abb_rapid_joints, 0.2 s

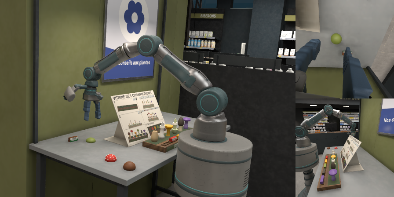R joints -3 50 74 6 55 15, 709 53 140, 2 9 -100, 28 95 10, 65. Torso joints 263. Base. Camera -337 1403 569, 44 -88 -17, -89 -46 7
MoveAbsJ [-2.5,49.6,73.7,6.5,55.1,15.3], vmax, fine, tool0;
g_MoveTo 65.0;
Set_torso [262.9];
Set_base [0.0,0.0,0.0];

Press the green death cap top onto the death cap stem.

MoveAbsJ [-2.5,53.4,74.8,6.9,49.8,14.6], vmax, fine, tool0;
Set_base [0.0,-0.1,0.0];
